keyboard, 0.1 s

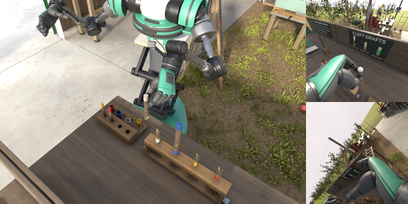R -426 528 973, 66 -4 -75, -74 10 -66, 96, tips 15 -12 123, 21 106 124, 4 106 125, -13 107 122, -28 104 102. L -16 638 600, -59 80 -14, -24 -1 97, 6, tips 16 -31 124, 16 -58 125, 7 -45 63, -10 -43 56, -22 -41 51. Base. Camera 953, 0 73 69, 100 0 0

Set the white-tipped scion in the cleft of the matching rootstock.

L> d11 f4 s8 q4 x6
